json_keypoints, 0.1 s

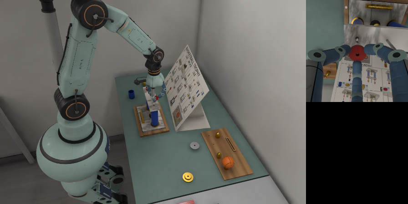R 357 118 232, 0 -1 -100, 45 90 -1, 27, tips 0 -21 147, 20 11 146, -18 11 146. Base. Camera 173 -779 1010, 14 73 -66, 97 -22 -4
{"arm": {"points": [357.4, 118.7, 352.5, 346.7, 96.7, 232.6, 367.8, 139.2, 232.3], "thumb": [0.0, -20.9, 146.5], "index": [19.7, 11.3, 146.1], "middle": [-18.5, 11.1, 146.2]}, "base": [0.0, 0.0, 0.000]}

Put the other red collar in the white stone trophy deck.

{"arm": {"points": [355.2, 118.0, 349.5, 347.8, 102.6, 229.6, 362.4, 132.0, 229.4], "thumb": [0.0, -16.9, 144.5], "index": [15.5, 8.8, 143.9], "middle": [-13.5, 7.6, 144.2]}, "base": [0.0, 0.1, 0.000]}
